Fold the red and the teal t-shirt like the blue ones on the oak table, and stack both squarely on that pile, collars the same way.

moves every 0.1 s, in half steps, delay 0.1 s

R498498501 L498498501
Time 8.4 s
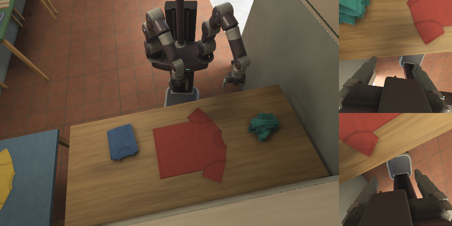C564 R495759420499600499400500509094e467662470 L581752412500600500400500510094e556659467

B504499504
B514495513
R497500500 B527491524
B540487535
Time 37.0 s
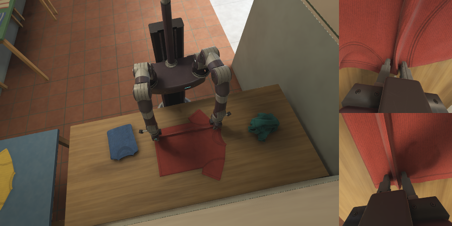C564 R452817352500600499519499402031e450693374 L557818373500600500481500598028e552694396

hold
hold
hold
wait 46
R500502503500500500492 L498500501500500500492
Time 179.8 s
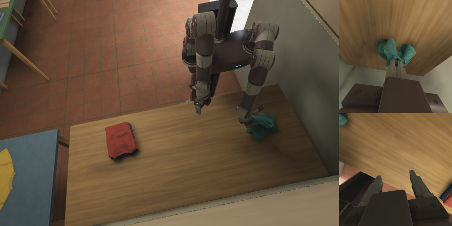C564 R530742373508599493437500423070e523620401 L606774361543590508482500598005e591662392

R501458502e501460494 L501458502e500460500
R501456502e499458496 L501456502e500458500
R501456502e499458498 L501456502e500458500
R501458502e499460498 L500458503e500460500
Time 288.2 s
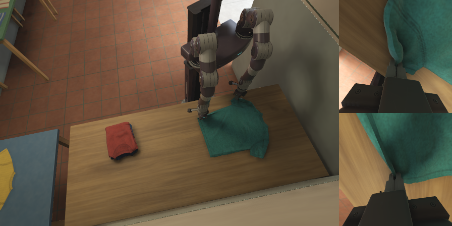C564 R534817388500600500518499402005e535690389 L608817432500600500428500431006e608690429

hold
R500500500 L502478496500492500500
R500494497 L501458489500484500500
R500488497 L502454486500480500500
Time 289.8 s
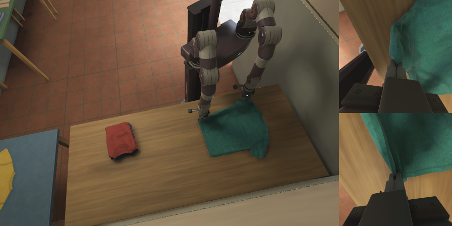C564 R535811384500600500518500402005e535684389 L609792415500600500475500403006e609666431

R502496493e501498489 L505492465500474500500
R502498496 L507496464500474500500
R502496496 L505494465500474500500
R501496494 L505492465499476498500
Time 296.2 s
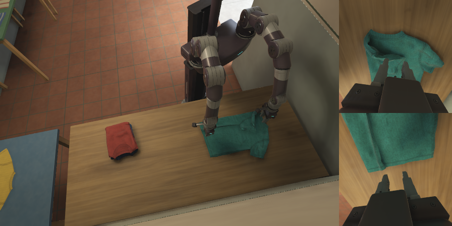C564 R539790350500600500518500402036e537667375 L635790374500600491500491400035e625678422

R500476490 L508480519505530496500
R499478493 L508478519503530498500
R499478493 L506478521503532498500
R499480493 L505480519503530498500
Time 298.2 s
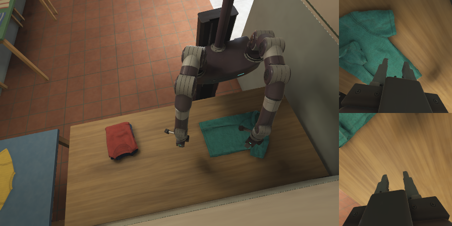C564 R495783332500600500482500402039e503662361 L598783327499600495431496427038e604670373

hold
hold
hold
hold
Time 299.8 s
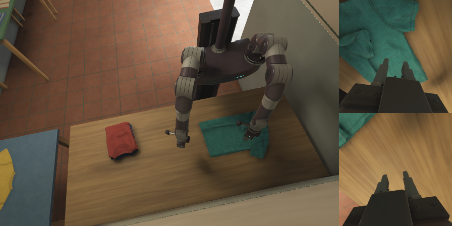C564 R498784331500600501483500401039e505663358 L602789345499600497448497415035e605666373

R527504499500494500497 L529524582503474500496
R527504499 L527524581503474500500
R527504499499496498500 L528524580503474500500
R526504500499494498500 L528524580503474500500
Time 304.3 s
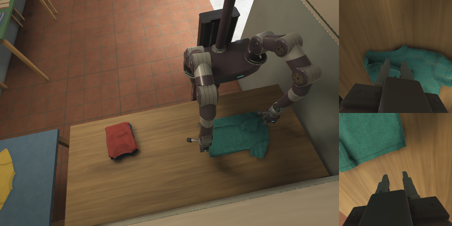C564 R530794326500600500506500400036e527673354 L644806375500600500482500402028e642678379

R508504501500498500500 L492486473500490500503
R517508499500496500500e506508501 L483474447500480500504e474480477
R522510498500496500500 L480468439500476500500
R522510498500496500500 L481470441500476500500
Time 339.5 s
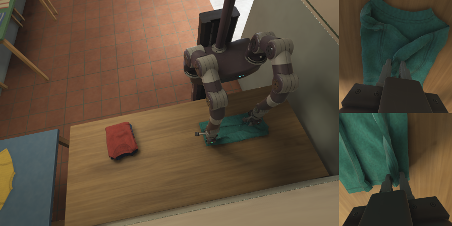C564 R544813344500600500518500402022e541687357 L620812376500600500518500402026e620684373

R495500522 L494502528
R495500522 L496500527
R495498519 L494500528
R495498519e503498498 L493500526
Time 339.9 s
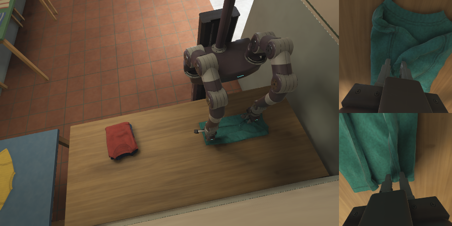C564 R543813348500600500518500402022e541687358 L619812381500600500518500402026e620685374

R495500519 L494500528
R496500521 L494500528
R496496521 L496498527
R497482515 L498482520
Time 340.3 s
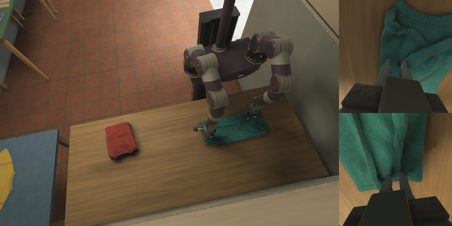C564 R542813352500600500518500402022e541686358 L617813388500600500518500402026e619686375

R498466510 L497468512
R498460507 L498462510
R499458506500502500505 L497458505500502500503
R505454503501512502500 L493452485500512500500
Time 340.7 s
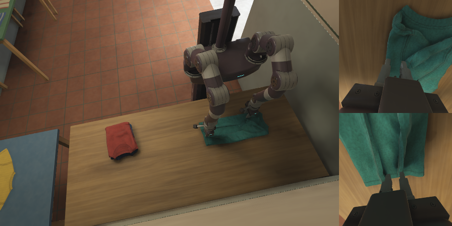C564 R542807355500600499518499402022e541680359 L617807391500600500518500402026e619681376

R512448498501524502504 L490448462500524500503
R515446496500530500500 L488446450500530500500
R515444496500530500504 L487446449500530500504
R515446496502530499500 L487446452502530499500
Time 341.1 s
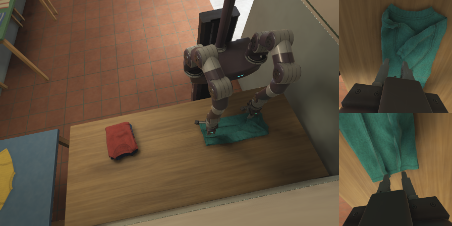C564 R543798355500600500505500400031e542669361 L615797385500600499506499400032e616668377

R515446496502530499505 L488446450502530499504
R515444496500530500500 L488446450500530500500
R515448496500528500500 L491450453500528500500
R509470498501518502500 L495468471500518500500
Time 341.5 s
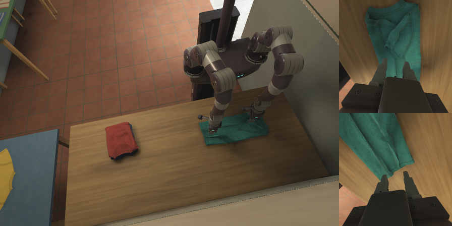C564 R547785353500600500482500402040e544658363 L613785374500600500482500402040e612656379

R503490500
hold
hold
R510494502500512500500 L485494471500512500500
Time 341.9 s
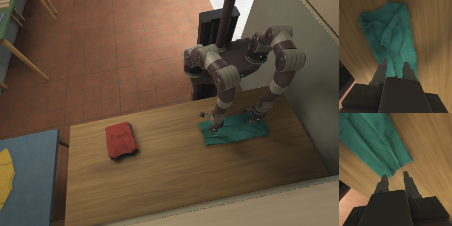C564 R548780353500600500471500404040e545653361 L612780368500600500472500404040e612653380

R521488501500524500503 L471488438500524500500
R523488497500524500500 L470486434500524500500
R522490498500522500500 L475488440500522500500
R521488501500522500500 L475486440500522500503
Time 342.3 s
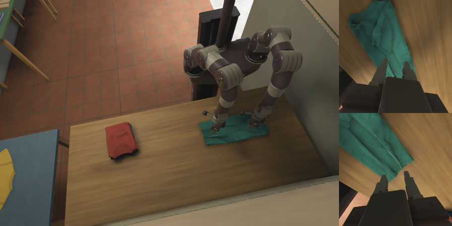C564 R552778352500600500459500409043e548652362 L607778358500600500459500409040e608653378

R523486500498524501500 L472484436498526501500
R524486498498528501500 L469486430498528501500
R526486500501528502500 L467486427500528500500
R527486499501528502503 L467484424500528500500
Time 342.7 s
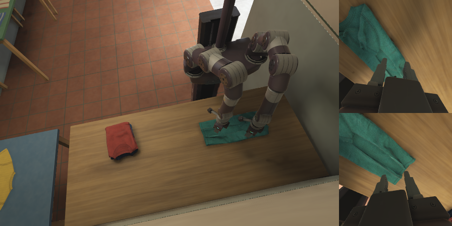C564 R556776352501600500444500417043e552650363 L602776345500600500444500417043e605656376

R527484496498530501500 L468484425498528501500
R527484499500530500500 L468484428498528501503
R525486503500528500500 L470484427498528501500
R521490501500524500500 L474488439498524501500
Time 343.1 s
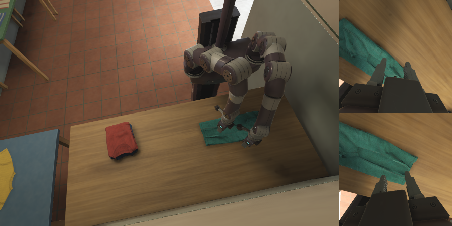C564 R562773351500600500427500431046e555648366 L594773328500600501428501431046e601663372

R513494500 L485494468
L496498495497504500500
hold
R498498504
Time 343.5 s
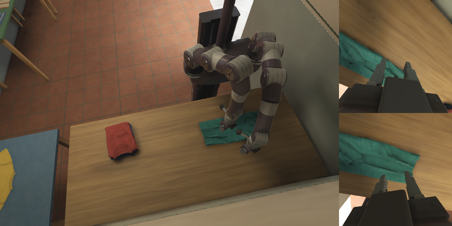C564 R566772351500600500419500442046e557647368 L590771317500600501419500442046e599668369

hold
hold
hold
B498502494
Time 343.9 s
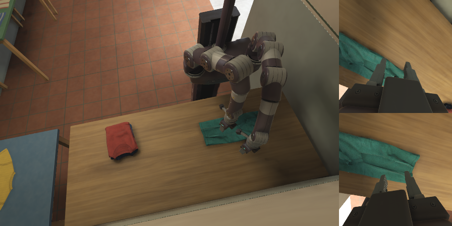C564 R566771351500600500419500442046e556647368 L590771317500600500418500442046e599668369

B494505481
B488509465
B484513452
B480516441
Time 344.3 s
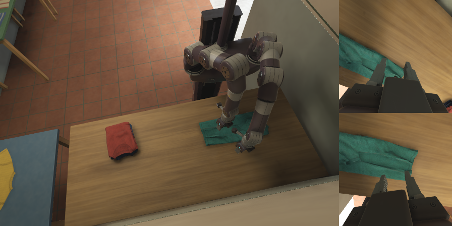C564 R560772355500600500415500448046e553647371 L582772319500600500414500449046e596667371

B478518435
B478519432
B479519433
B480517438
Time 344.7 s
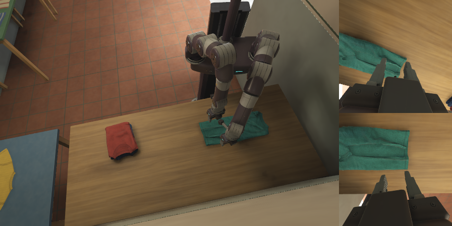C564 R548771368500600500406500466046e545647385 L562771330500600500406500467046e586667376

L502498499 B482515446
B486511458
B491507473
B496503488
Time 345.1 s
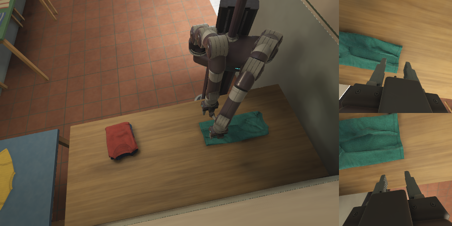C564 R541771380500600500402500481046e539647398 L549771339500600500402500481046e579668382

hold
hold
hold
hold
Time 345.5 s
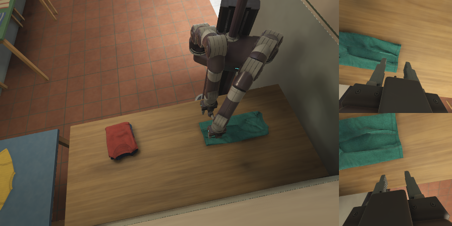C564 R540772380500600500402500482046e539647399 L547772339500600500402500482046e578668383

hold
hold
hold
hold
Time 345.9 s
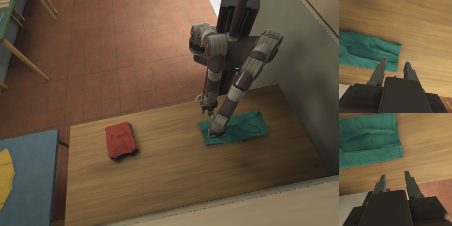C564 R540771380500600500402500482046e539647399 L547771340500600500402500482046e578667383

R501502502 L501502502
R500512503e500514500 L500510503e500516500
R500526503e500530500 L500526503e500532500
R501540502e499542498 L501540502e499544498
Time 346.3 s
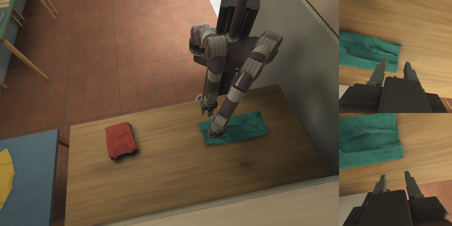C564 R540774380500600500402500482046e539648399 L547774340500600500402500482046e578669383

R501550502e501552494 L501550502e499552496
R501548502e501550494 L501548502e499550498
R501540502e499542498 L501540502e500542500
R501536502e500540500 L501536502e500540500
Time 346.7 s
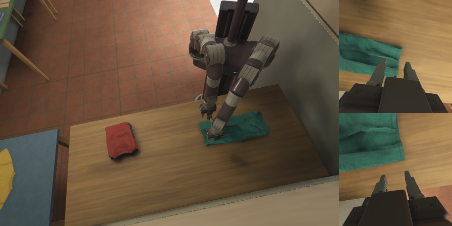C564 R540785380500600500402500482046e539659398 L547784340500600500402500482046e578679383

R500536503e500540500 L501536504e500542500
R501536502e500540500 L500536503e500542500
R501536502e500540500 L501536502e500542500
R501530502e498534504 L501530502e500536500
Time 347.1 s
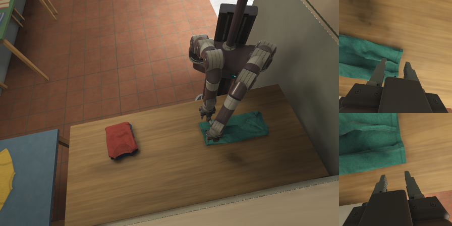C564 R540792380500600500402500482046e539667398 L547792340500600500402500482046e578688383

R501516502e498520507 L501514502e501522502
hold
R500498503
hold
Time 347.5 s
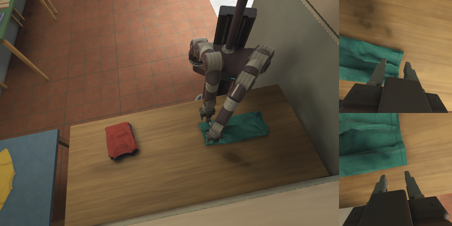C564 R540796380500600500402500482046e539672400 L547796340500600499402500482046e578692383

hold
R500504500500500500497 L501504502500500500497
R495522497 L500526503
R488542492500500500497 L498548504500498500500
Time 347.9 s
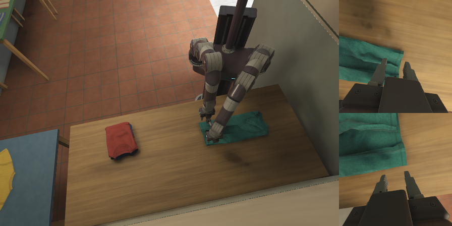C564 R540797380500600500402500482043e539672399 L547797340500600500402500482043e578693383

R486552488 L498558501
R487550487 L498556501
R492538493 L500542503
R498526501 L501528504
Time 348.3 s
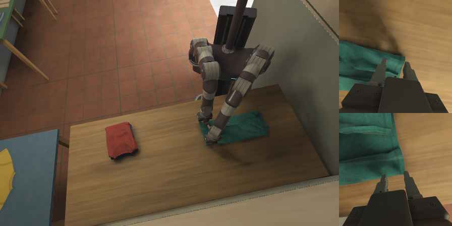C564 R537809377500600501402500482042e537682394 L547810340500600500402500482043e577703381

R502520503 L501520502
R501520502 L501520502
R500520500 L501522502
R500520503 L500520500
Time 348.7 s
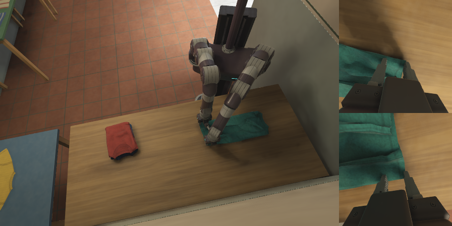C564 R537814377500600500402500482042e536687392 L547815340500600500402500482043e577708381

R500512503 L501510502500500500497
R501502502
hold
hold
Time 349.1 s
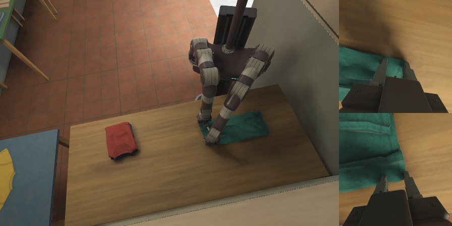C564 R537816377500600500402500482042e536690391 L547817340500600500402500482040e576710381

hold
hold
L500500503
R501500502
L501500502
hold
hold
L501500502
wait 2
R502500503500498500495 L502500503500500500496
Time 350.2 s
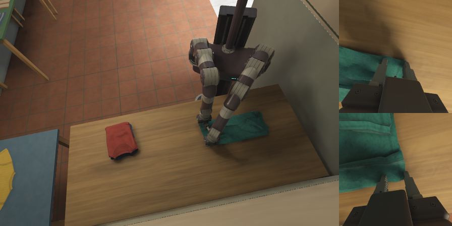C564 R537816377500600500402500482042e537690391 L547817340500600500402500482040e576711381

R504500502500498500490 L505500503500500500490
R507500502 L507500502
R507500502500500500494 L507498502500500500495
R505500503 L507498502
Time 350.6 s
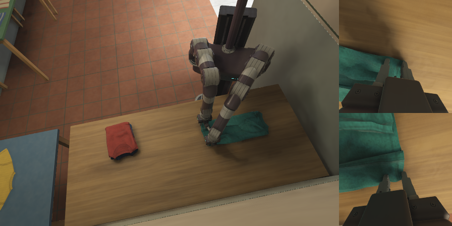C564 R538816377500600500402500481026e537690391 L548818340500600500402500482026e577711381

R505500503500500500494 L505500503500500500495
R507500502 L505500503
R507500502500500500494 L507498502500500500494
R507500502 L507500502
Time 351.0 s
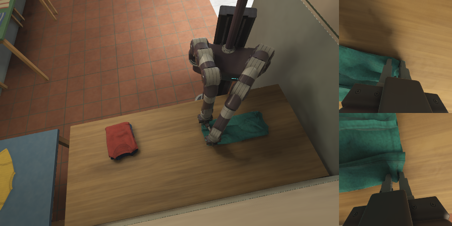C564 R539816378500600500402500481015e538690391 L549818341500600500402500481015e577710380

R505500503500500500495 L505500503500500500495
R505500503 L507500505
R507500502500500500497 L508500504500500500496
R507500502 L507498502
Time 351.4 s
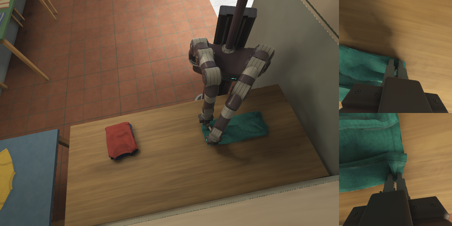C564 R540816378500600500402500481006e539690391 L550818341500600500402500481005e578709380

R505500503500500500497 L507498502
L504500502
R501500502500500500503
R501500502
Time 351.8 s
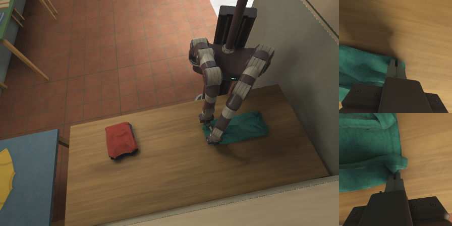C564 R541816378500600500402500481004e540690392 L551818341500600500402500481005e578708380

hold
R501498502 L501498502
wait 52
R505484503 L505484503
R511470504 L511468504
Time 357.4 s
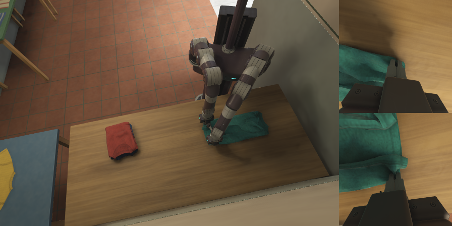C564 R541815378500600500402500481005e540690392 L551817341500600501402500481005e578708380

R512464503500500497500 L511460504500500497500
R511462504 L512460506
R511462504500500497500 L511462504
R511466504 L511464504500500497500
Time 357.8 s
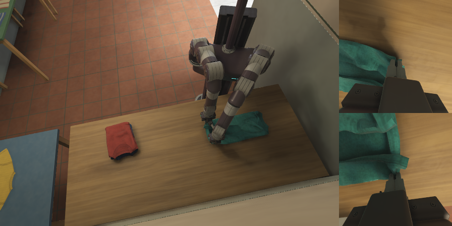C564 R543808379502600500402502481005e541683394 L554809342501600500402501481005e579701381

R507480502 L507478502
hold
hold
hold
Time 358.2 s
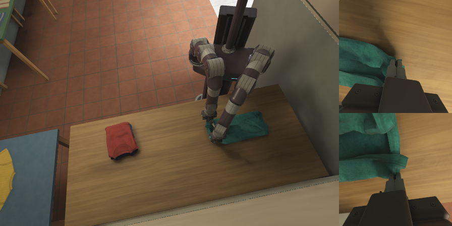C564 R545804379502600500402502481005e542679396 L555805342502600501402502481005e580696381

hold
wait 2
R512482506500500497500 L512482506499500498500
R523468507502500496500 L523468507500500497500
R529464507501500494500 L529462507500500497500
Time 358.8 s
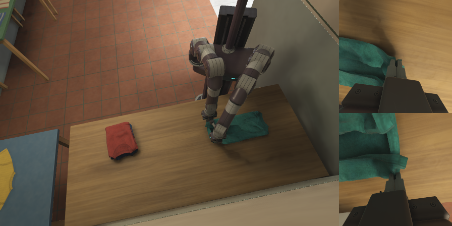C564 R546803379503600501402503481005e542678397 L556804342503600500402503481005e581695381

R529464507501500494500 L529464507502500496500
R529464507502500496500 L526464507501500494500
R528464506502500496500 L525464506501500494500
R526464507501500494500 L526464507
